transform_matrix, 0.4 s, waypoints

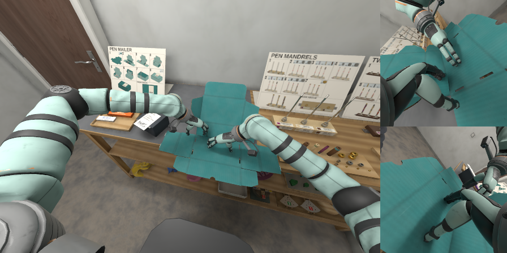R 484 -19 853, 9 2 -100, 0 100 2, 81, tips 14 -9 104, 18 89 104, 3 92 105. L 520 101 885, 7 5 -100, -30 95 2, 63, tips 13 -2 104, 18 -77 105, 4 -78 105. Base. Camera 147 21 1354, 65 19 -74, 24 -97 -3
right matrix: -0.996 -0.003 0.094 0.484 -0.001 1.000 0.023 -0.019 -0.094 0.023 -0.995 0.853; gripper: 0.081; thumb: 0.014 -0.009 0.104; index: 0.018 0.089 0.104; middle: 0.003 0.092 0.105
left matrix: -0.950 -0.304 0.071 0.520 -0.301 0.953 0.046 0.101 -0.082 0.022 -0.996 0.885; gripper: 0.063; thumb: 0.013 -0.002 0.104; index: 0.018 -0.077 0.105; middle: 0.004 -0.078 0.105
base: 0.000 0.000 0.000

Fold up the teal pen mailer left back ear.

right matrix: -0.996 0.001 0.089 0.484 0.003 1.000 0.022 -0.020 -0.089 0.022 -0.996 0.846; thumb: 0.013 -0.010 0.104; middle: 0.003 0.093 0.105
left matrix: -0.991 -0.127 0.051 0.507 -0.124 0.991 0.050 0.146 -0.057 0.043 -0.997 0.895; thumb: 0.013 -0.002 0.105; index: 0.018 -0.076 0.105
